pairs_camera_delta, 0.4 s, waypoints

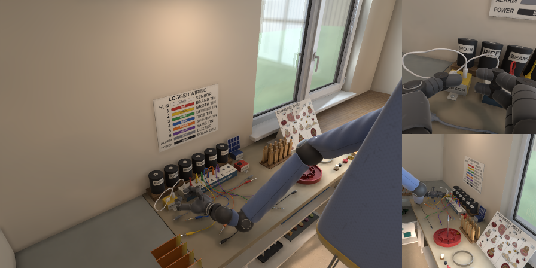R -96 309 1273, -74 -16 66, 66 -41 63, 23, tips 0 -24 159, 15 22 160, -15 22 160. Base. Camera 937, -3 -89 -46

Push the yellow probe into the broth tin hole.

position x=+30 y=-1 z=-23 rotation rx=+9.0 ry=+4.4 rz=-20.6 grip=+1 thumb thumb_x=+0 thumb_y=+0 thumb_z=+0 index index_x=+0 index_y=+0 index_z=+0 middle middle_x=+0 middle_y=+1 middle_z=-1 | base forward=+0 left=+0 turn_left=+0.0
